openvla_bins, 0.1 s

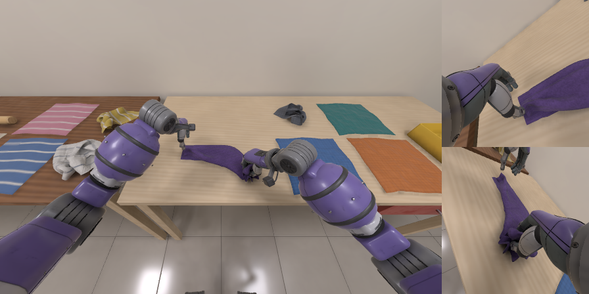R 110 97 552, 0 66 75, -57 -61 54, 2, tips 17 44 120, 21 60 124, 4 61 124, -12 61 122. L -146 -25 596, 0 67 75, 0 75 -67, 50, tips 14 -14 124, 21 -79 125, 4 -79 126, -13 -80 121. Base. Head 0 48. Camera 1291, 0 -67 -74

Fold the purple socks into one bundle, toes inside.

127 128 128 128 128 128 0 128 130 127 128 128 128 128 127 128 128 126 128 128 128 128 128 128 128 134 128 128 128 128 128 128 128 128 128 128 128 128 128 128 128 128 128
